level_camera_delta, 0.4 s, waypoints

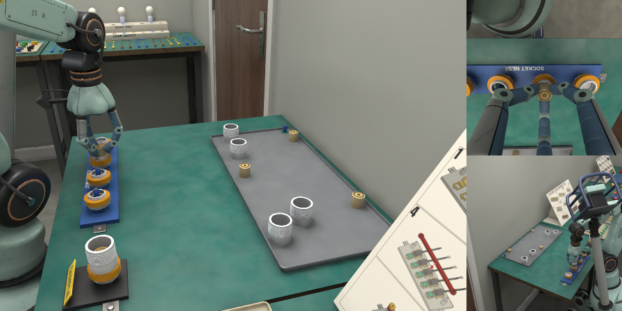R -300 380 768, -1 100 1, 25 -1 97, 18, tips 0 -17 145, 15 9 146, -14 9 145. Base. Camera 444, 0 46 89, 100 0 0

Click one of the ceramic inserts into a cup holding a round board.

R500510499500500500485t500521488i473484482m525485483 B500500500
